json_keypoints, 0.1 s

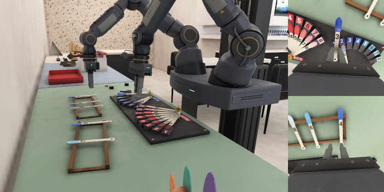R 552 -271 77, -1 1 -100, -4 -100 -1, 24. L 387 -35 91, 10 2 -99, 24 -97 0, 12. Base. Camera 701 832 330, -35 -90 -27, -93 36 1
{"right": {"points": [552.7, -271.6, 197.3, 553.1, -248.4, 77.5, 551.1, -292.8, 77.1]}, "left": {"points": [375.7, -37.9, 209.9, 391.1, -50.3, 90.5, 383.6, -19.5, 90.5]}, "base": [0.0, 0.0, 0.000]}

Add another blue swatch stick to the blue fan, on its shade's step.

{"right": {"points": [567.3, -293.6, 174.3, 568.1, -270.7, 54.4, 566.1, -315.1, 54.2]}, "left": {"points": [342.3, -84.5, 209.6, 358.4, -89.9, 90.4, 352.7, -70.7, 90.4]}, "base": [0.0, -0.2, 0.000]}
